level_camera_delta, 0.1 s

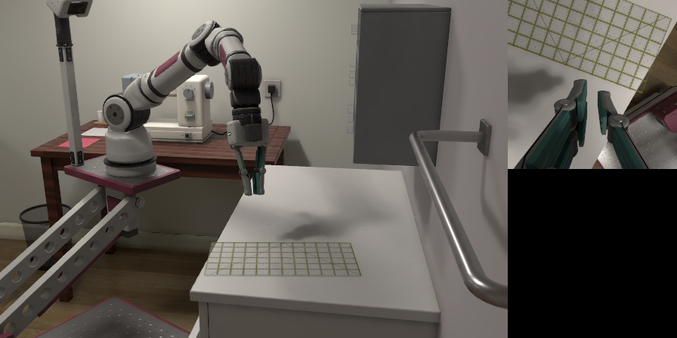R -5 402 1120, 8 96 -27, -95 -1 -32, 12. Camera 1375, 0 31 95, 100 1 0

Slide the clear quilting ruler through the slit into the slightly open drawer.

R507520477505526487489
